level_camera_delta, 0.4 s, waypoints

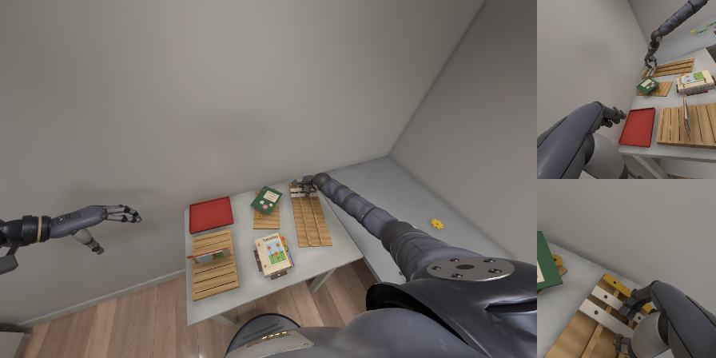R 189 717 569, 0 100 0, -5 0 100, 28, tips 14 26 124, 24 68 125, 6 69 125, -10 40 66, -21 39 60. L -435 490 234, 23 97 8, -64 21 -74, 96, tips 15 12 123, 21 -106 124, 4 -106 125, -13 -107 122, -28 -104 102. Base. Camera 771, 0 74 68, 100 0 0

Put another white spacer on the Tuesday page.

R499526500499500500501t500500500r500500500l500500499 L500500500 B500500500
